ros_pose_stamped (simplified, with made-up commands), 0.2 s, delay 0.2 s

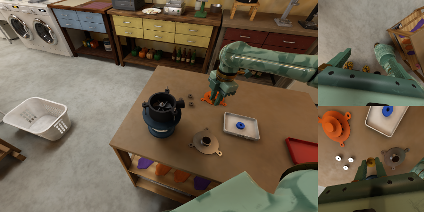R 415 -420 140, 0 0 -100, -100 8 0, 24. L 404 401 358, 0 0 -100, 0 -100 0, 110. Base. Head -23 48. Camera 122 -31 572, 61 -26 -74, -39 -92 0
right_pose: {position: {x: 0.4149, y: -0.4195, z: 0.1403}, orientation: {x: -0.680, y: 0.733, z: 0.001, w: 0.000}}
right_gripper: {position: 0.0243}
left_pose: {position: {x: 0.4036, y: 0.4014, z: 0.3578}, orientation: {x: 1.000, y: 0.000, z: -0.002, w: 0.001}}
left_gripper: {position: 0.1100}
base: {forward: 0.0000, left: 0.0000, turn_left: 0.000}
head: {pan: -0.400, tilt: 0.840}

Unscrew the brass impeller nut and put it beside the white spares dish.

right_pose: {position: {x: 0.4082, y: -0.4521, z: 0.0444}, orientation: {x: -0.388, y: 0.922, z: -0.004, w: 0.003}}
right_gripper: {position: 0.0120}
left_pose: {position: {x: 0.4038, y: 0.4018, z: 0.3576}, orientation: {x: 1.000, y: 0.000, z: -0.002, w: 0.001}}
base: {forward: -0.0001, left: -0.0001, turn_left: 0.000}
